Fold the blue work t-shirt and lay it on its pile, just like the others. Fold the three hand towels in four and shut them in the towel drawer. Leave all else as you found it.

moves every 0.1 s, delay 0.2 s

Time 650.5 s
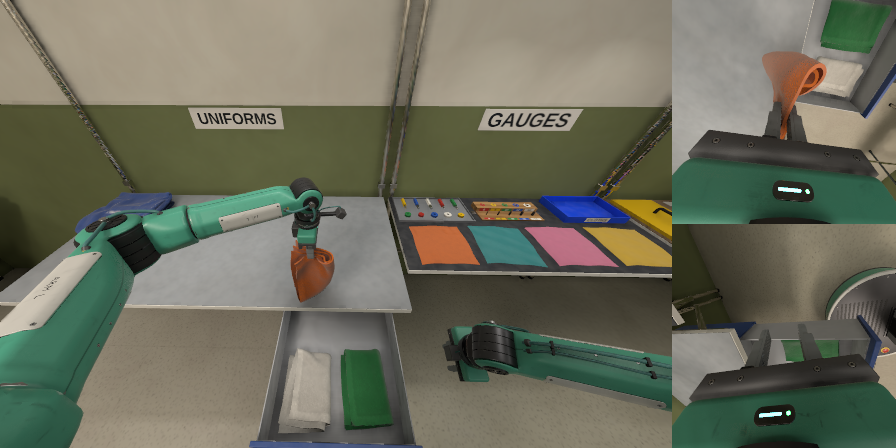C540 R577672305500597526497526403041e655585254 L483631362500600500498500400009e400577321 E500540

L528500478
L528501476
L530502474
L531502474
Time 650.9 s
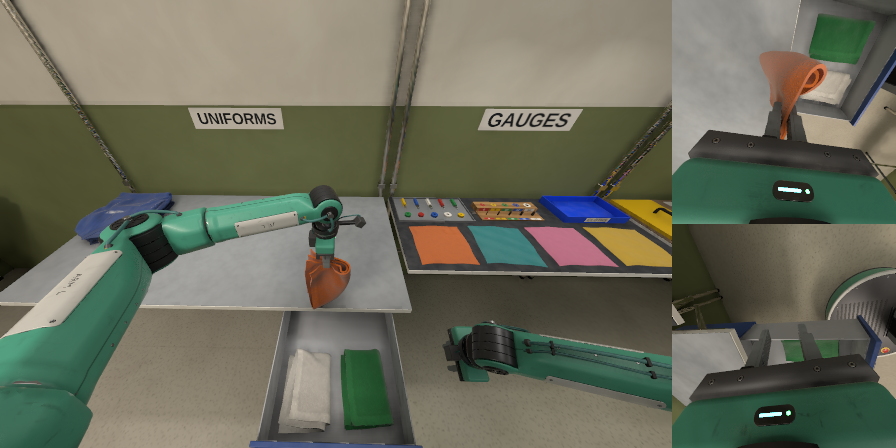C540 R577672305500597526497526403041e655585254 L496632353500600500498500400009e408579323 E500540

L530503474e525501506
L529504475e524501505
L527505477e523506503
L524506480
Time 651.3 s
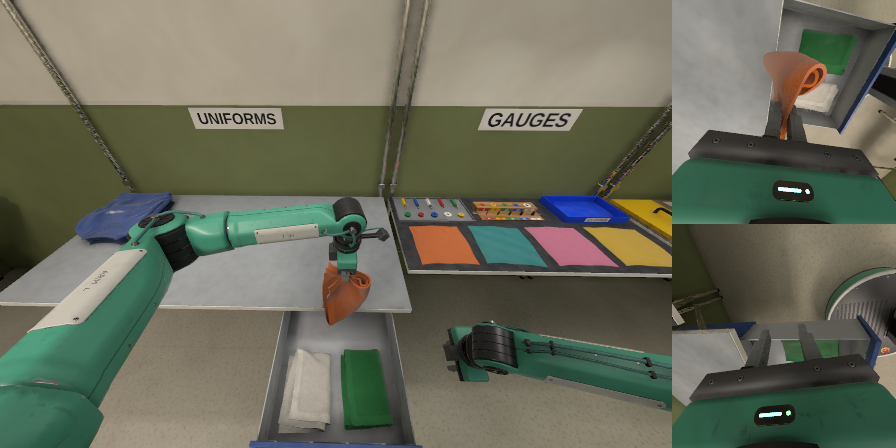C540 R577672305500597526497526403041e655586254 L509634343499600500498500400009e418579326 E500540

L520507484500501499500
L515510488
L511514492
L509522495
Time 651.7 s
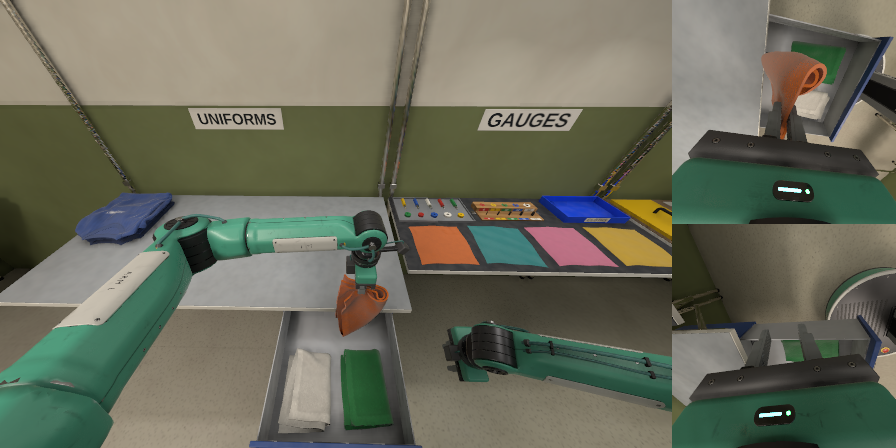C540 R576672305500597526497526403041e655586254 L518638336500600500497500400009e426583326 E500540

L508529496
L506535496
L504536498
L501535500
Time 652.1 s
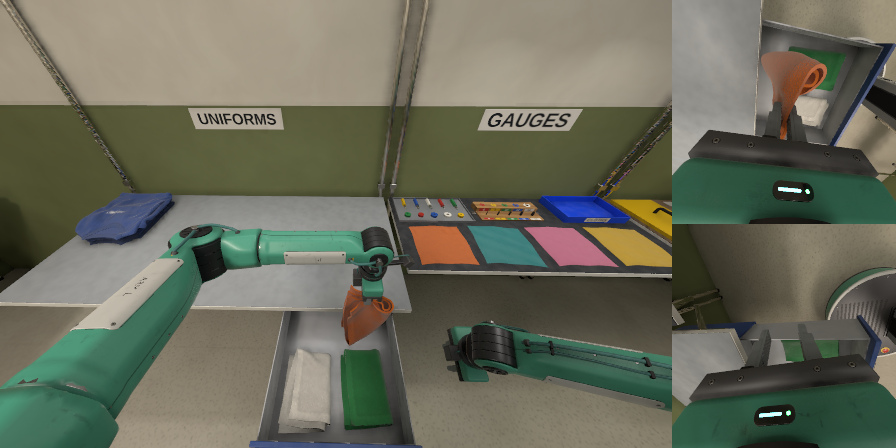C540 R576672305500597526497526403041e655586254 L522650334500600500497500400009e430589325 E500540

L499532503
L499530507
L499529512
L499529516
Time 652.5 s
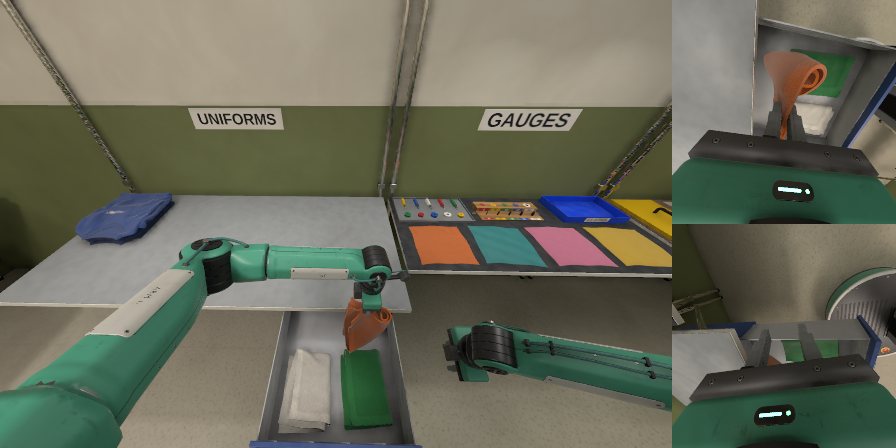C540 R576672305500597526497526403041e655586254 L523665336500600500497500400009e432596323 E500540

L499528517
L499516511
L499504503
hold
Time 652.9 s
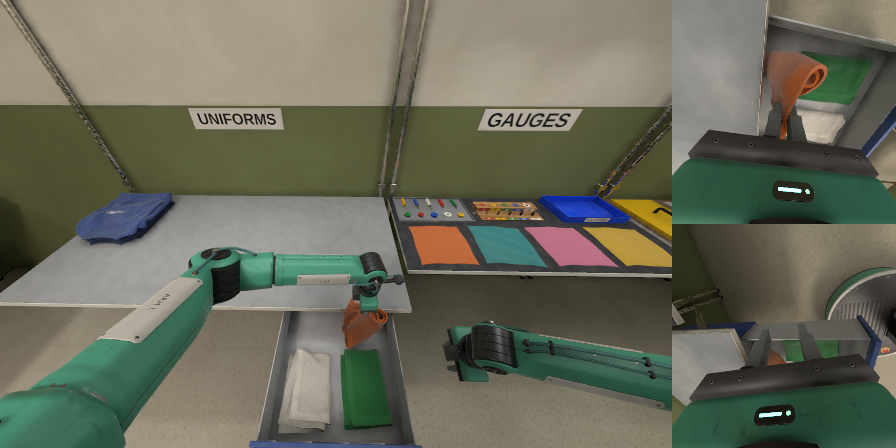C540 R576672305500597526497526403041e654586254 L523676343500600500498500400009e434601321 E500540

hold
hold
hold
hold
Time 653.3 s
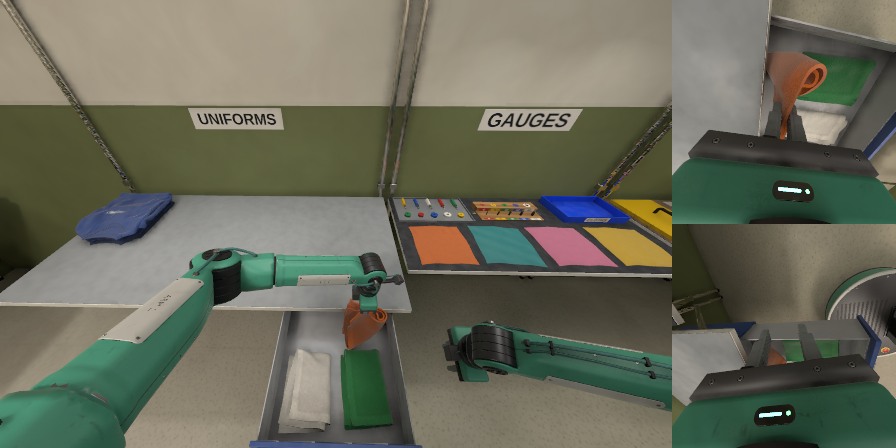C540 R576672305500597526497526403041e655586254 L523676343500600500497500400009e434601321 E500540

hold
hold
hold
hold
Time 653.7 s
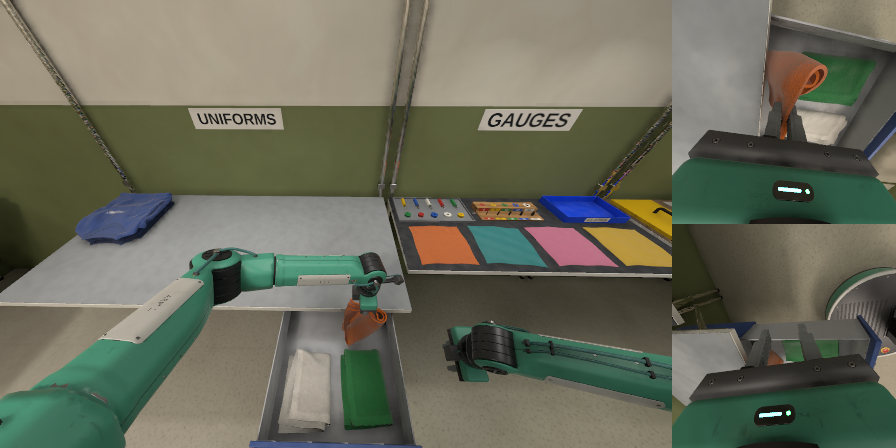C540 R576672305500597526497526403041e655586254 L523676343500600500497500400009e434601321 E500540

hold
hold
hold
hold
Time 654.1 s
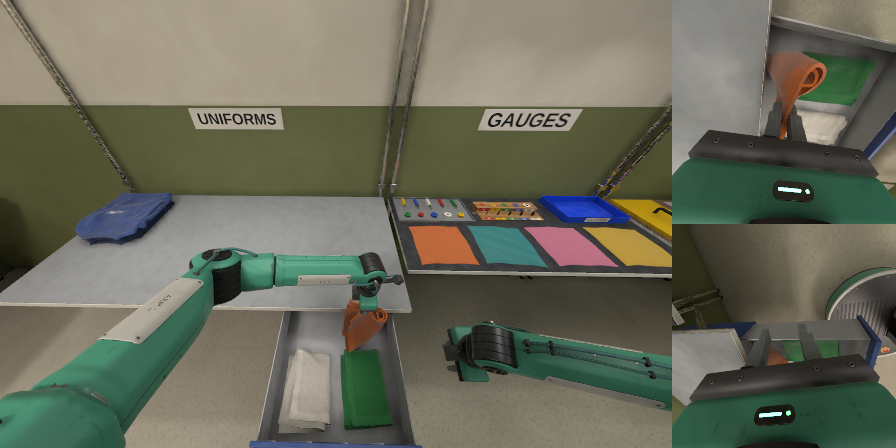C540 R576672305500597526497526403041e655586254 L523676343500600500497500400009e434601321 E500540

hold
hold
hold
hold
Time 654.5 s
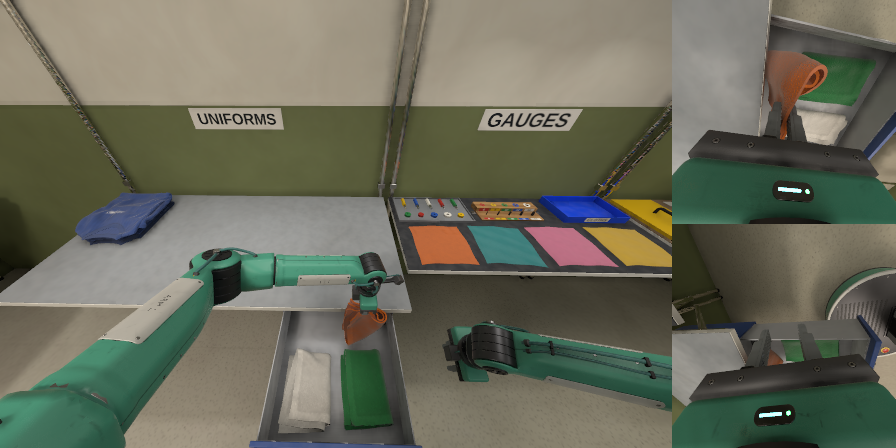C540 R576672305500597526497526403041e655586254 L523676343500600500497500400009e434601321 E500540

hold
hold
hold
hold
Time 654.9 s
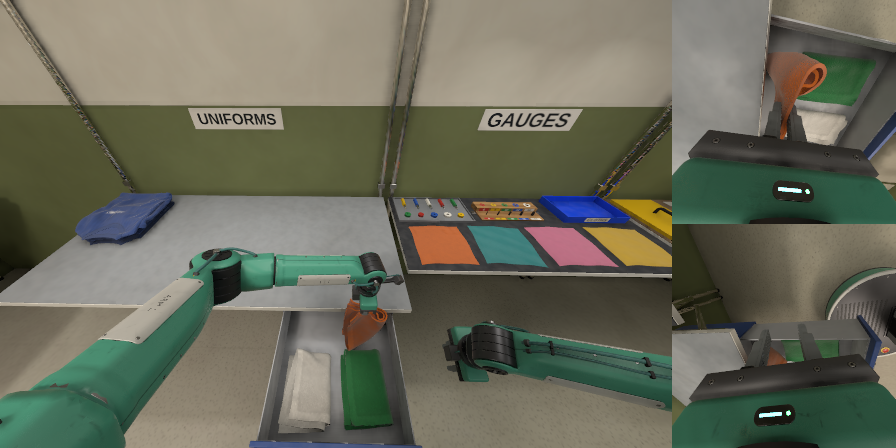C540 R576672305500597526497526403041e655586254 L523676343500600500497500400009e434601321 E500540

hold
hold
hold
hold
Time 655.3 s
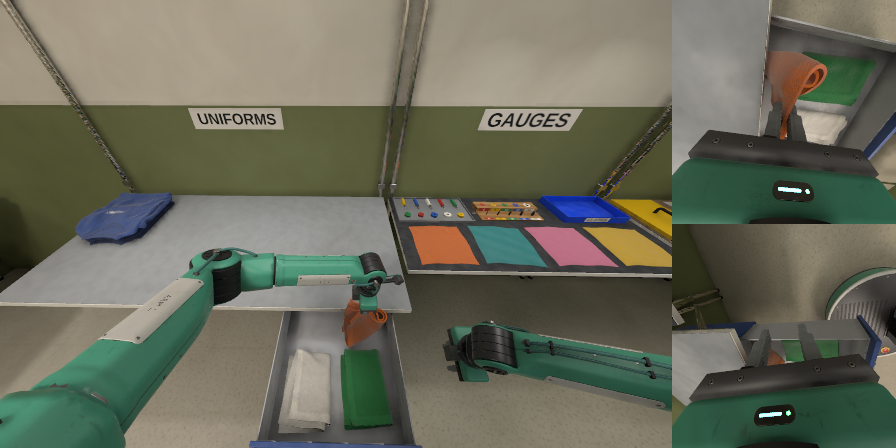C540 R576672305500597526497526403041e655586254 L523676343500600500497500400009e434601321 E500540

hold
hold
L499506503
L498513506
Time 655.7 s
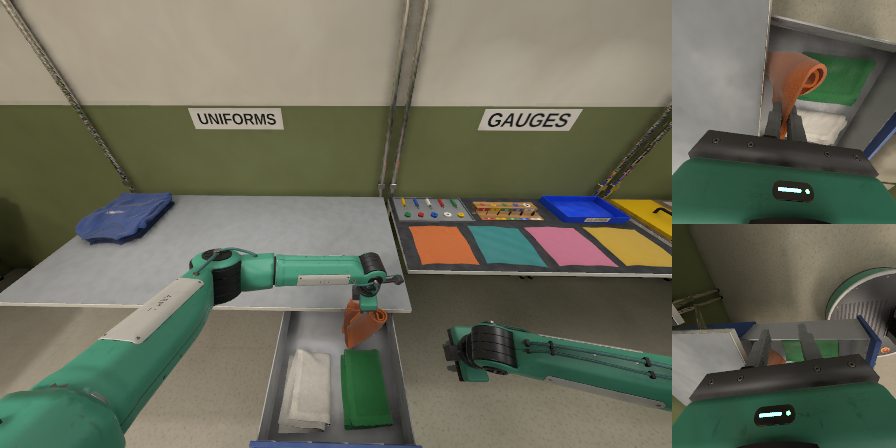C540 R576672305500597526497526403041e655586254 L523676343500600500497500400009e434601321 E500540

L498516505
L499516502500500501500
L499517500
L499516498
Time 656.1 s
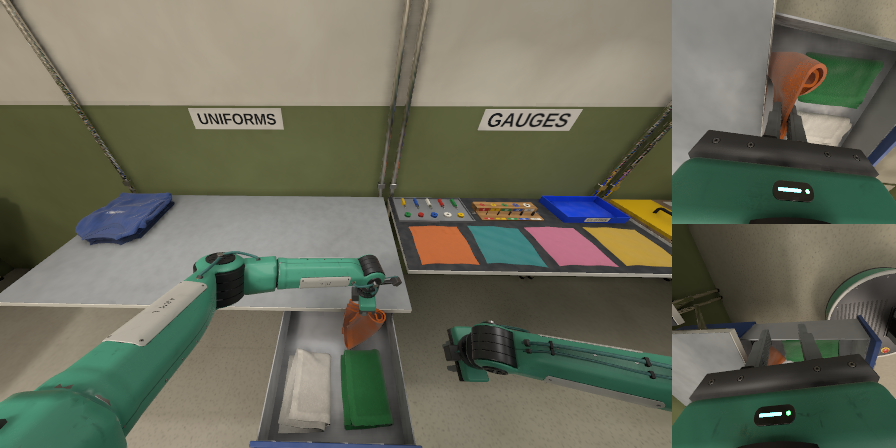C540 R576672305500597526497526403041e655586254 L523683345500600500498500400009e437604320 E500540

L499511495
L499506491
L499504484
L499503479
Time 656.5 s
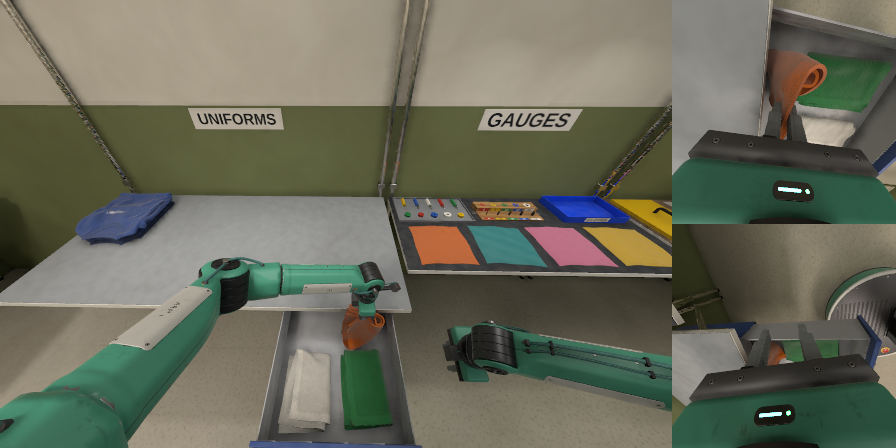C540 R576672305500597526497526403041e655586254 L523688344499600500498500400009e437606318 E500540

L499502478
L499502479
L499503480
L499504481
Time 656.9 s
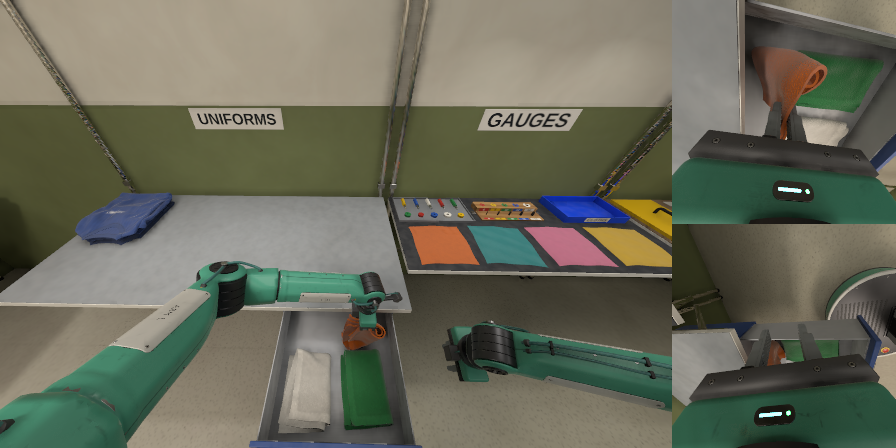C540 R576672305500597526497526403041e655586254 L523690335499600500498500400009e435608318 E500540

L499504481
L499504481
L499504482
L499505482
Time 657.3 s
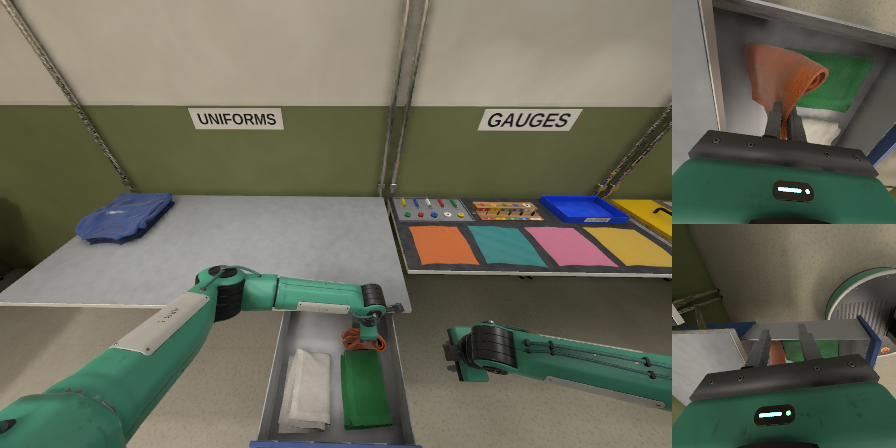C540 R576672305500597526497526403041e655586254 L523692327499600500498500400009e434610316 E500540

L499506483
L499506483
L500507483
L500508483
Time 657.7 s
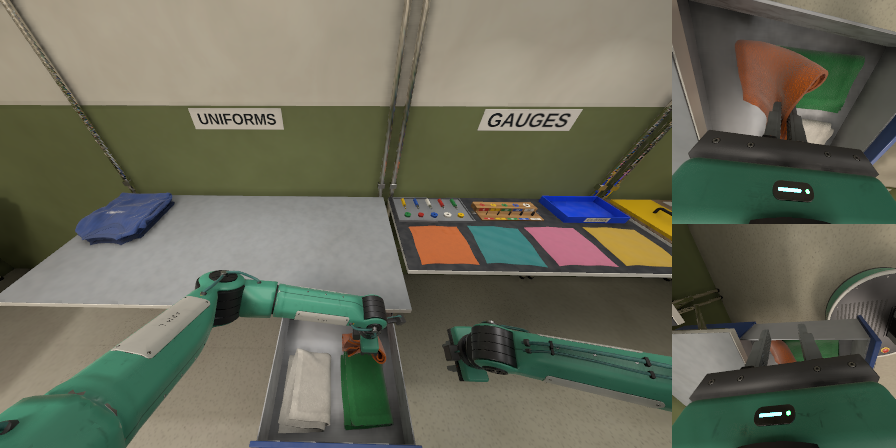C540 R576672305500597526497526403041e655586254 L522695320499600500498500400009e434613315 E500540

L499508484
L499508484
L499509484
L499510484
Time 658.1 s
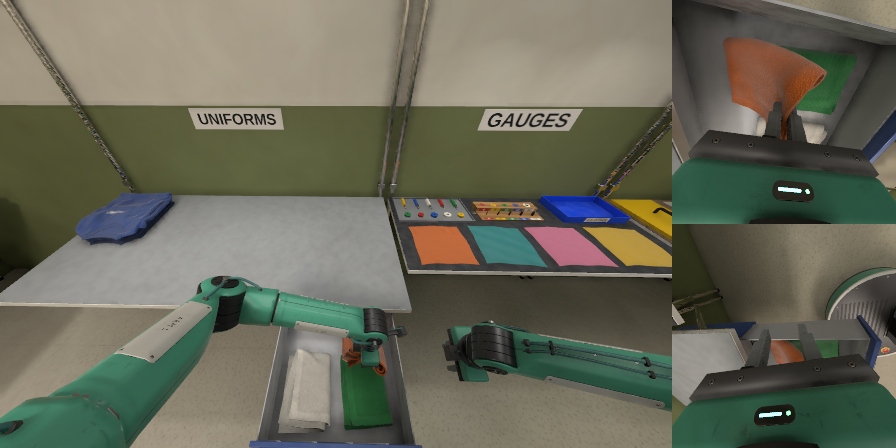C540 R576672305500597526497526403041e655586254 L522699314499600500498500400009e434616313 E500540

L499510485
L499510486
L499506490
hold
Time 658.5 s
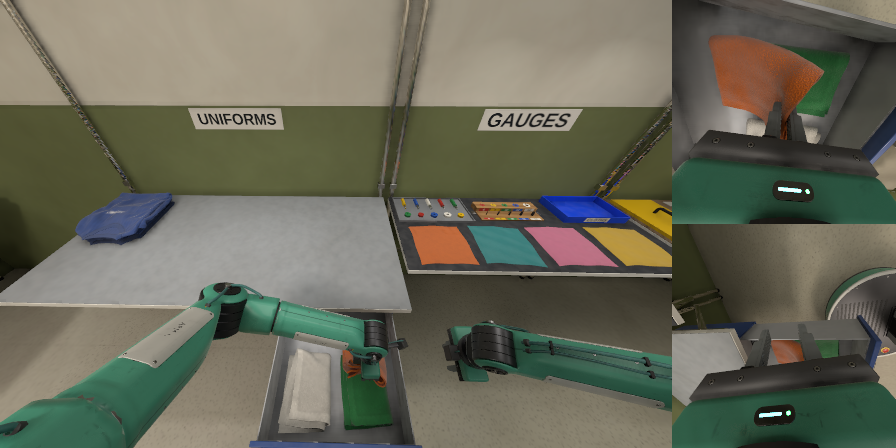C540 R576672305500597526497526403041e655586254 L522704307499600500498500400009e435619311 E500540

L500499499499500499500
hold
hold
L499499499
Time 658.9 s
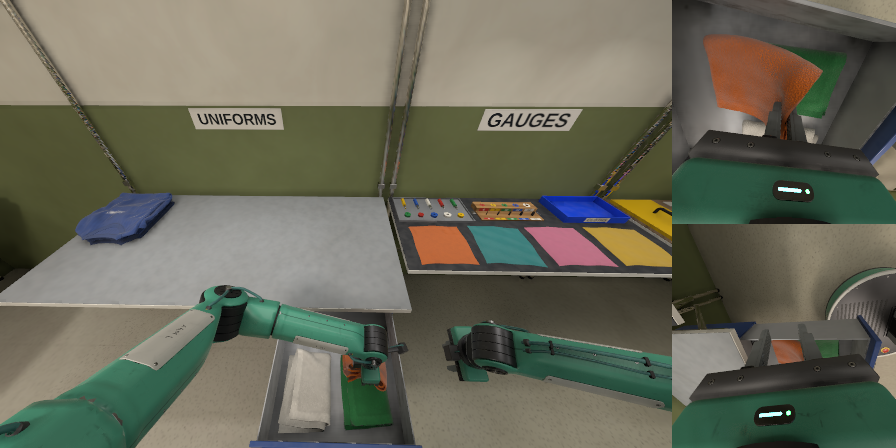C540 R576672305500597526497526403041e655586254 L523705307500600499498499400009e435620310 E500540

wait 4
L499502494
L499506489
L499508486
L499508486
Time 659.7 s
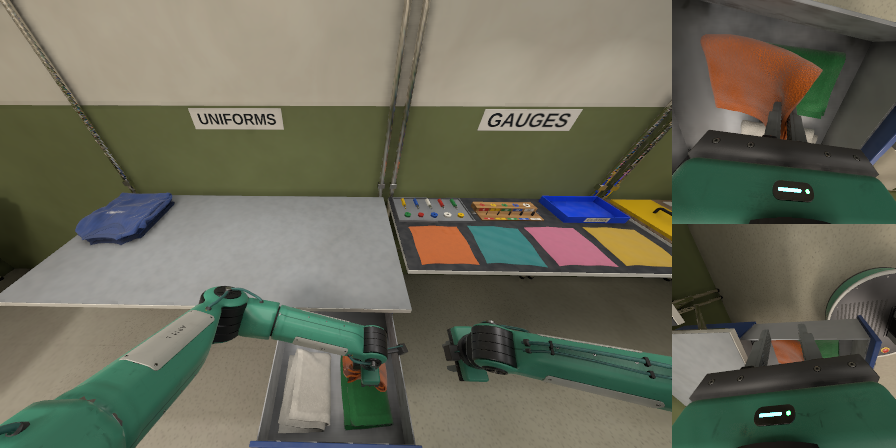C540 R576672305500597526497526403041e655586254 L522706305500600499498499400009e435621310 E500540

L499508487500501500500
L499508488
L499509488
L499509488500500500500
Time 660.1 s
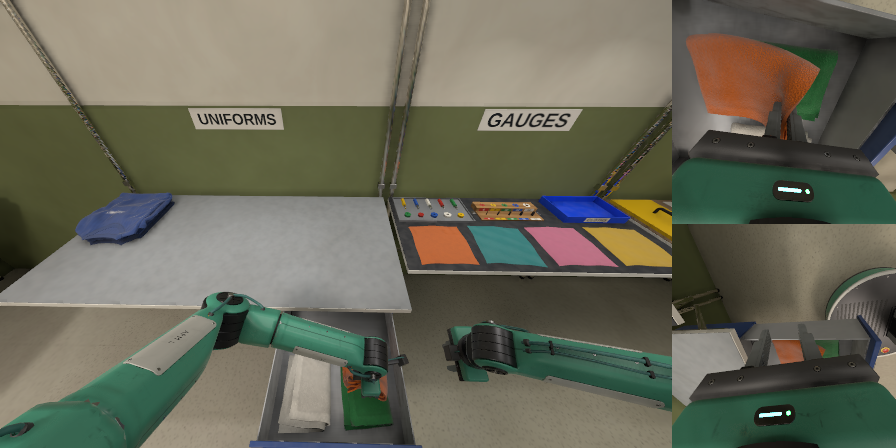C540 R576672305500597526497526403041e655586254 L522710299500600500497500400009e435624308 E500540

L499509489
L499509489
L499510489
L499510490
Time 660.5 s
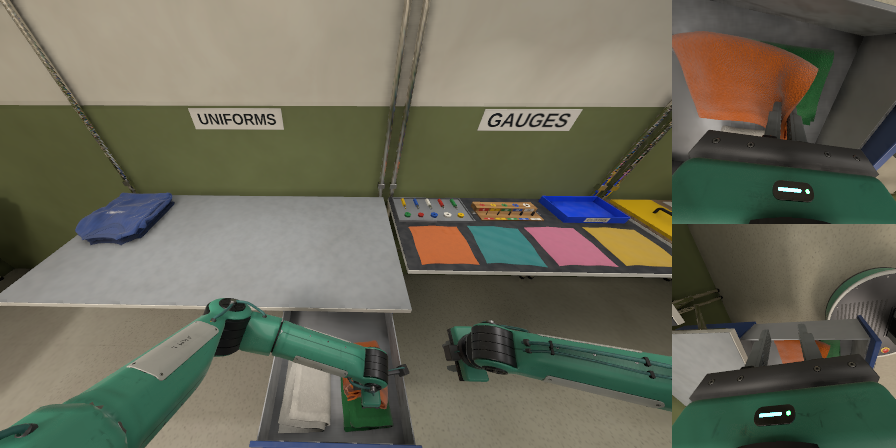C540 R576672305500597526497526403041e655586254 L522714295500600500497500400009e436627305 E500540

L499510490
L500511490
L500512490
L499511492
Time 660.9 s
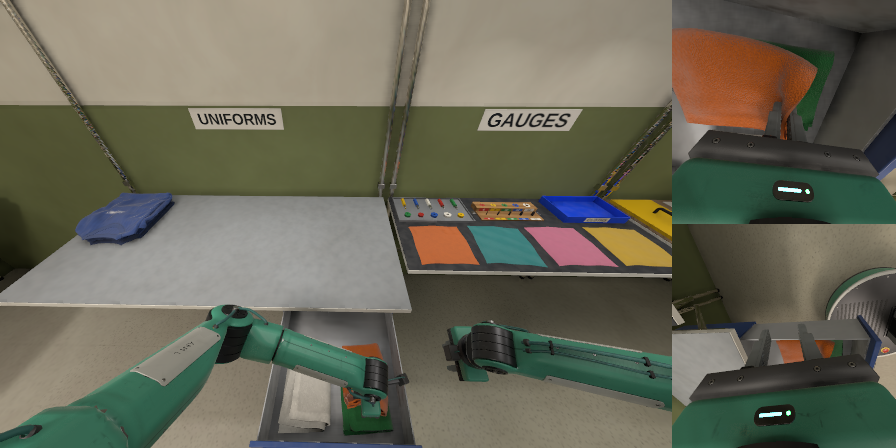C540 R576672305500597526497526403041e655586254 L522719291500600500498500400009e437629303 E500540

L499506495
hold
hold
hold
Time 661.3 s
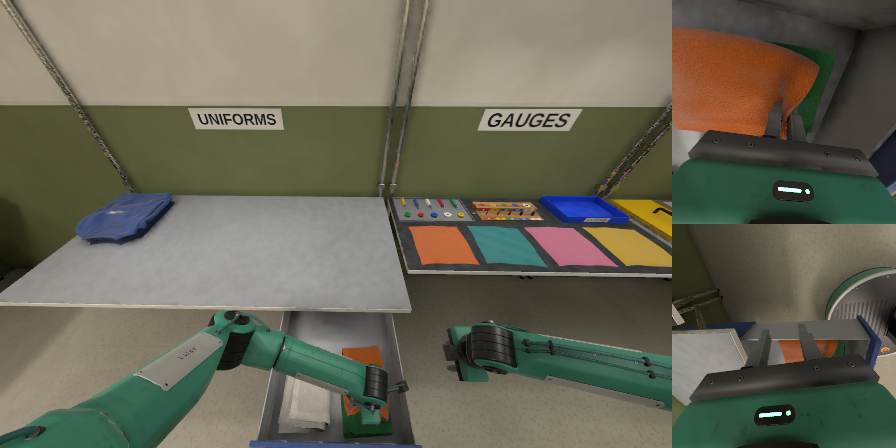C540 R576672305500597526497526403041e655586254 L522723289500600500498500400009e438631301 E500540

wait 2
L499499498499500500518
L500498496496500499530
L500497493492500499500
L499497491489500500509
L499497489487500500500
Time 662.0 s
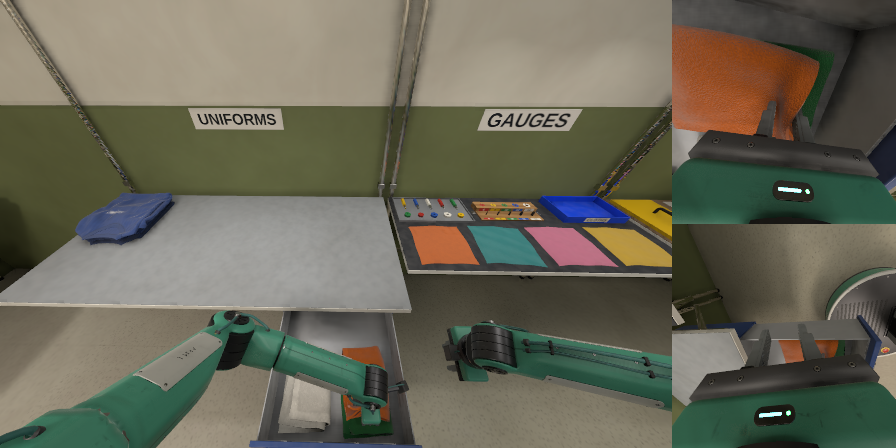C540 R576672305500597526497526403041e654586254 L522722288501600496498496400039e437631301 E500540

L499497488487500500500
L499496488488500500500
L499496489489500500500
L499498494493500500500
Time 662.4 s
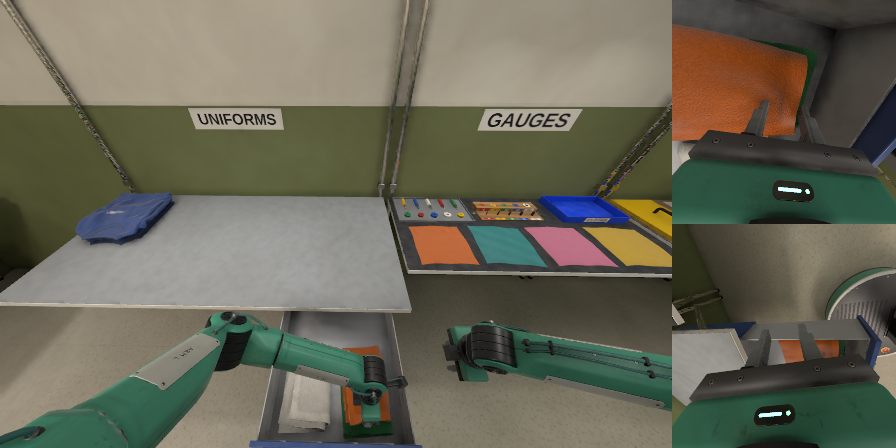C540 R576672305500597526497526403041e655586254 L522721283500597478498478403044e437632300 E500540

L499499497497500500503
hold
hold
hold
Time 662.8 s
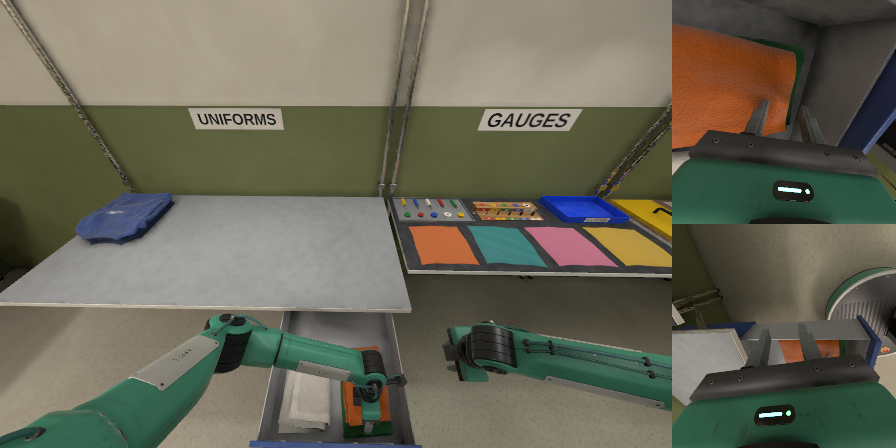C540 R576672305500597526497526403041e655586254 L522720281500595469498469405047e436632300 E500540

hold
L499482502503500500500
L499464505506501500500
L498456509509501500500
L496457511509500500500
L493459515510500500500
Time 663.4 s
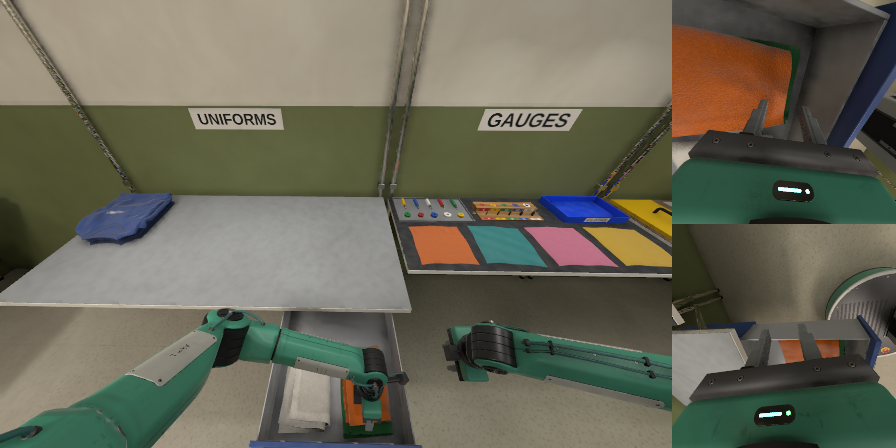C540 R576672305500597526497526403041e655586254 L522711283500597475497475403047e434627305 E500540

L490462518510500500500
L486466516508500501500
L482470514505500501497
L476474512503500500500
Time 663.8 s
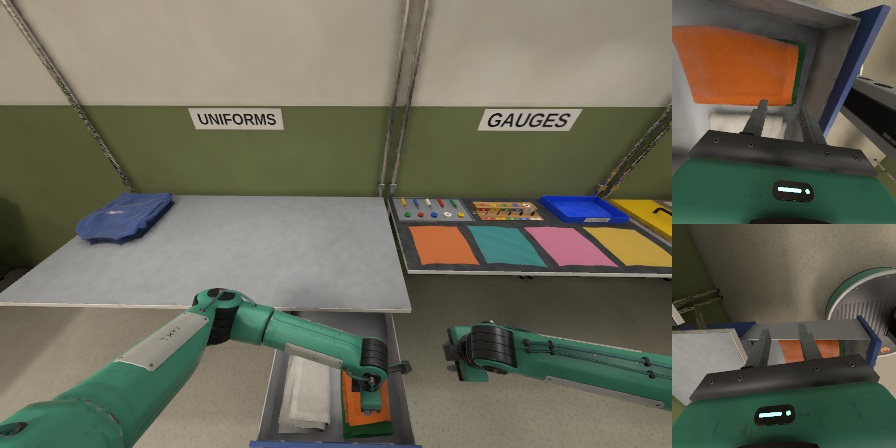C540 R576672305500597526497526403041e655586254 L519693290500599489497489401047e429618312 E500540

L469476511503500500500
L463477510503500500500
L459479510502500500500
L456481509502500500500
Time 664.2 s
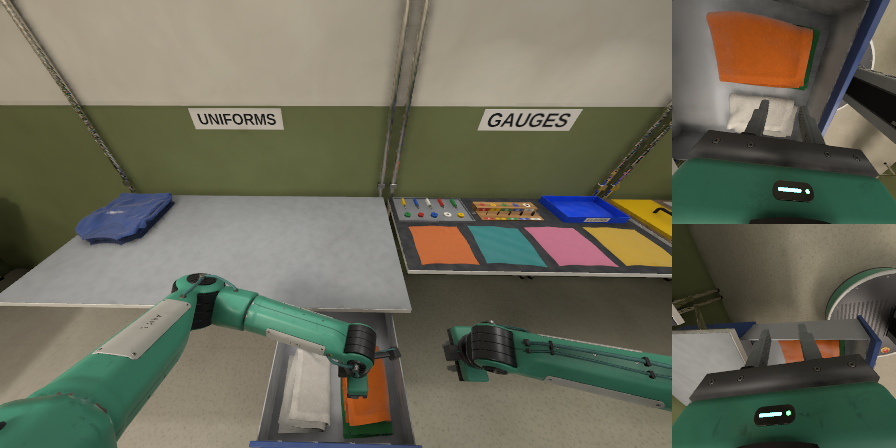C540 R576672305500597526497526403041e655586254 L508682295500600495497495400044e416610314 E500540

L455483508502500500496
L454485507502500501500
L455488506502500501495
L457490504
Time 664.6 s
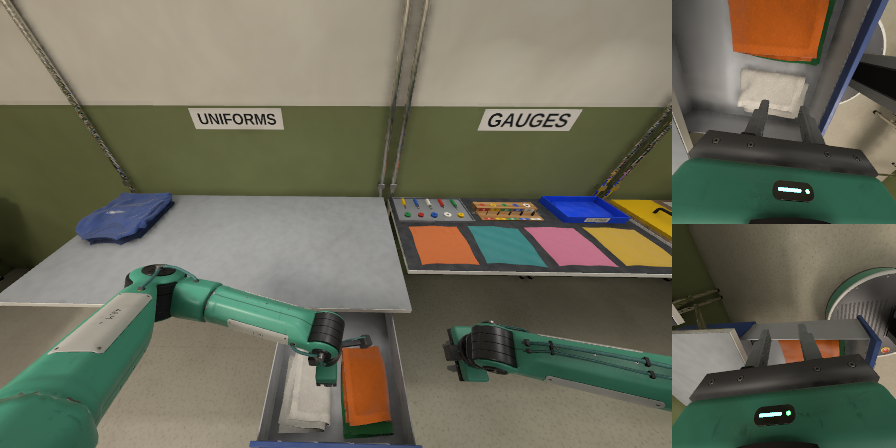C540 R577672305500597526497526403041e655586254 L489674299500600498497498400040e396601312 E500540

L458492503501500500500
L458492503
L458493503500500500496e462479479
L457494503
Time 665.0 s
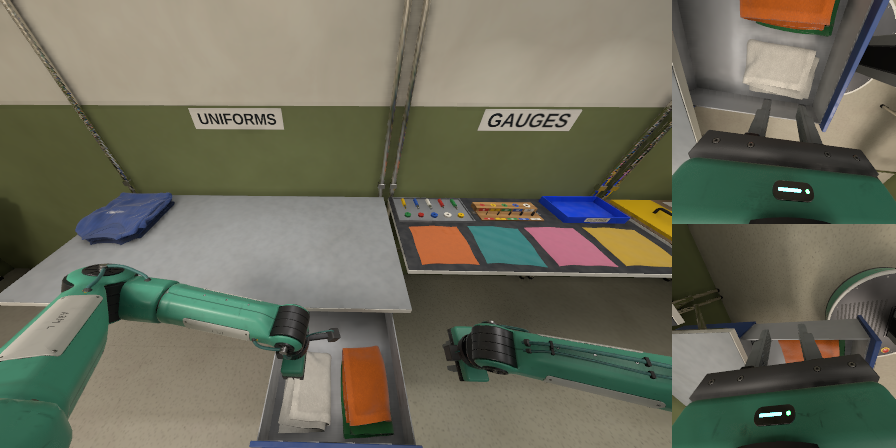C540 R577672305500597526497526403041e655586254 L471670302500600500497500400038e378594304 E500540

L457494502
L456495501
L456496501500500501496
L455497501
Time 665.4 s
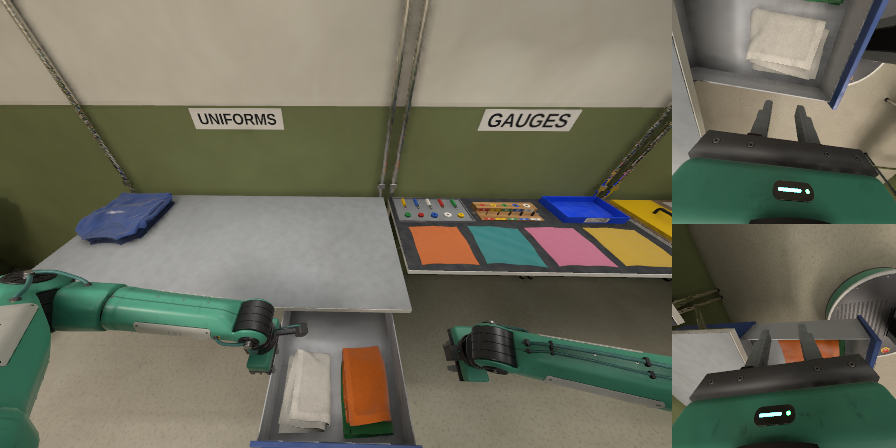C540 R577672305500597526497526403041e655586254 L453668303500600500497500400034e362586292 E500540

L458498500
L474499500
L491499499500500500500
hold
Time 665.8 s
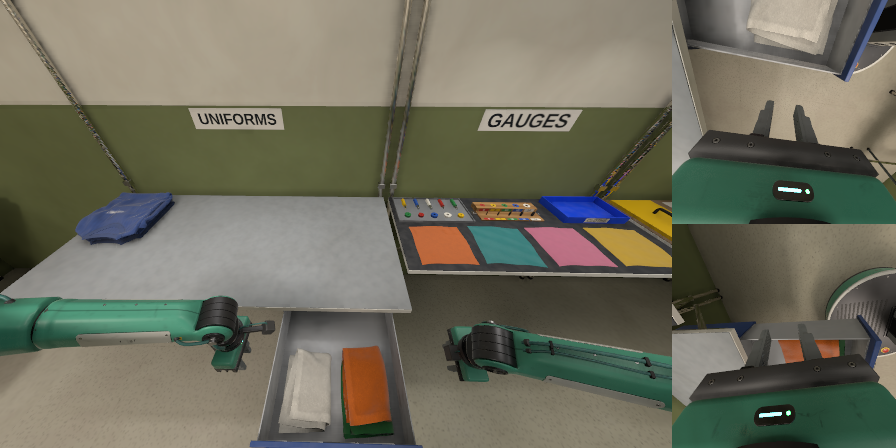C540 R577672305500597526497526403041e655586254 L435667304500600500497500400030e351580278 E500540

hold
hold
hold
L516508498499500500495e513507519
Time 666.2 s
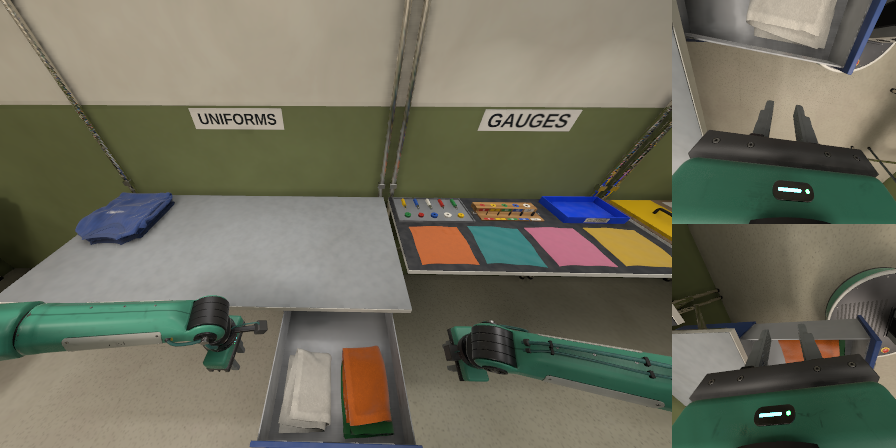C540 R577672305500597526497526403041e655586254 L434667304500600500497500400030e351580278 E500540

L532516497498500500490
L538520496497500500500
L535521495497499500494
L531523493497500500500
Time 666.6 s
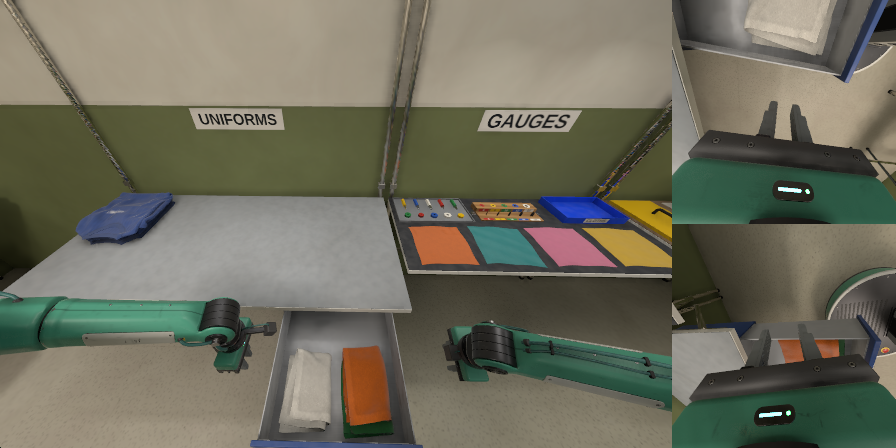C540 R577672306500597526497526403041e655586254 L443671303500600498497498400020e359586288 E500540

L527525493497500500496
L522526493497500500500e524521515
L518528492497500499500e521519511
L515530491497500499500
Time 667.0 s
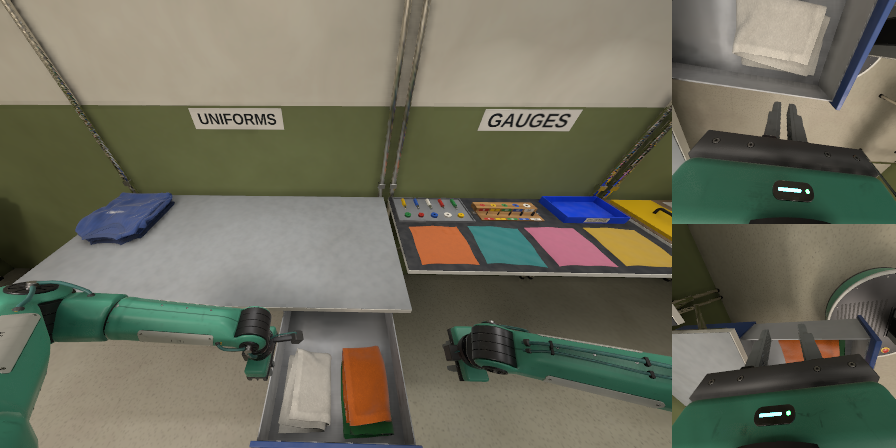C540 R577672305500597526497526403041e655586254 L456682301499600493498493400010e371596297 E500540

L513532490496500500497
L511534489496500500500
L509536489496500500495
L507537489496500500500
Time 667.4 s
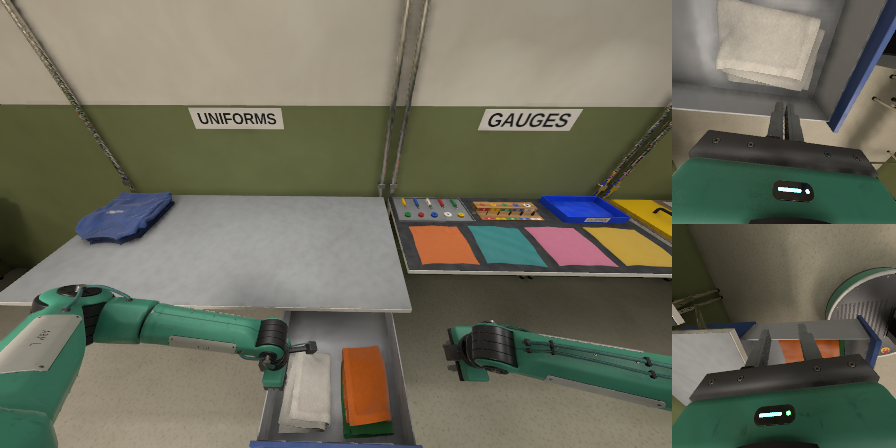C540 R577671305500597526497526403041e655585254 L462695297499599487498487401004e379605299 E500540

L506537489496500499500
L504536490
L502536492e514517496
L502537493
